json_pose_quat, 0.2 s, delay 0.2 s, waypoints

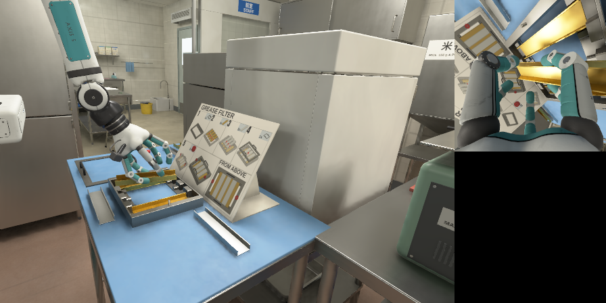R 460 -176 113, 54 -14 -83, 6 99 -13, 70, tips 0 -43 147, 41 -14 147, 25 36 147, -25 34 147, -41 -13 147. Base. Camera 221 -859 408, 56 77 -32, 82 -58 4
{"arm": {"position": [0.460, -0.176, 0.113], "rotation": [0.286, 0.011, 0.956, -0.069], "gripper": 0.070, "thumb": [0.000, -0.043, 0.147], "index": [0.041, -0.014, 0.147], "middle": [0.025, 0.036, 0.147], "ring": [-0.025, 0.034, 0.147], "little": [-0.041, -0.013, 0.147]}, "base": [0.000, 0.000, 0.000]}

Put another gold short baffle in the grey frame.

{"arm": {"position": [0.489, -0.105, 0.083], "rotation": [0.281, -0.133, 0.950, 0.006], "gripper": 0.068, "thumb": [0.000, -0.043, 0.146], "index": [0.038, -0.009, 0.146], "middle": [0.025, 0.030, 0.145], "ring": [-0.025, 0.034, 0.146], "little": [-0.040, -0.013, 0.147]}, "base": [0.000, 0.000, -0.001]}
